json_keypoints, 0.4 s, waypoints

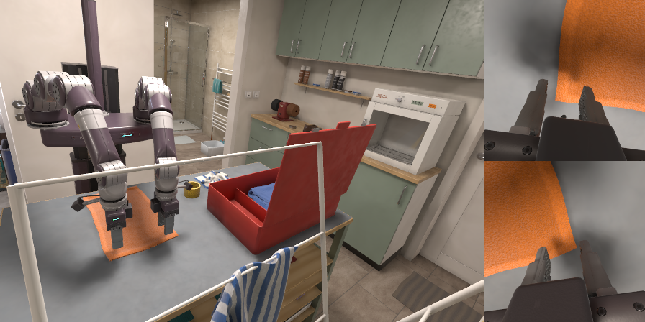R 565 -78 906, 0 0 -100, 99 -14 0, 39. L 567 75 900, -1 0 -100, -100 -1 1, 42. Base. Camera 1230 -202 1462, -70 61 -38, 61 78 13
{"right": {"points": [564.7, -78.0, 1026.4, 535.6, -73.4, 906.4, 594.2, -81.8, 906.5]}, "left": {"points": [568.3, 74.7, 1019.8, 535.5, 74.6, 900.2, 597.7, 75.2, 899.3]}, "base": [0.0, 0.0, 0.000]}

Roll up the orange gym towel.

{"right": {"points": [569.0, -69.6, 1017.5, 539.8, -68.7, 897.4, 599.0, -69.2, 897.6]}, "left": {"points": [568.1, 72.2, 1015.1, 535.3, 71.9, 895.5, 597.5, 72.6, 894.7]}}
